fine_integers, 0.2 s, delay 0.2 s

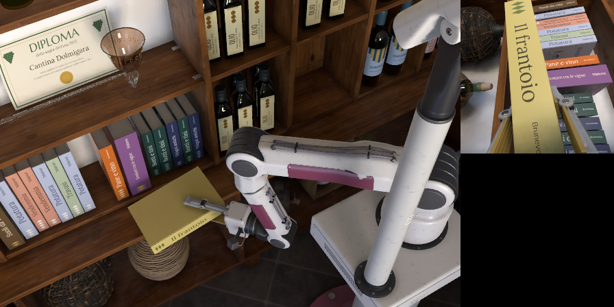R 447 399 68, 77 63 -8, 1 11 99, 45. Camera -396 654 1396, 57 -26 -78, -48 -88 -5
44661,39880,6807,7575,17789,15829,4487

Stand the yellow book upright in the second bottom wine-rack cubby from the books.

45667,29639,10010,6383,18875,14240,3523
